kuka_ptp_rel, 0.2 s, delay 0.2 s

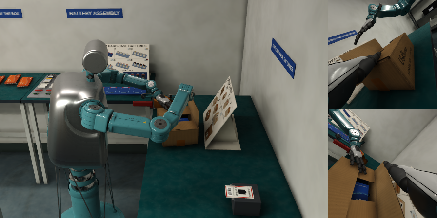R joints 89 24 -63 82 82 -61 -4, 607 -7 185, 5 22 -98, 52 83 21, 29, tips 55 104 74, 27 144 97, 4 153 102. L joints 68 61 -71 95 127 -35 -57, 544 197 45, 11 -42 -90, -49 77 -41, 29, tips 56 -104 74, 26 -142 98, 5 -154 101. Torso joints 221. Base. Camera 73 -1706 1066, 21 87 -45, 97 -24 -1

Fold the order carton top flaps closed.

R: PTP_REL {A1 1.36, A2 -4.29, A3 -2.22, A4 0.55, A5 -10.96, A6 -6.16, A7 19.94}
R: GRIP(28.8)
L: PTP_REL {A1 0.00, A2 -0.06, A3 -0.01, A4 -0.05, A5 -0.02, A6 0.02, A7 0.00}
L: GRIP(27.0)
L: SET_index({index_x 0.2, index_y -1.3, index_z -0.9})
L: SET_middle({middle_x -0.9, middle_y -0.9, middle_z -1.5})
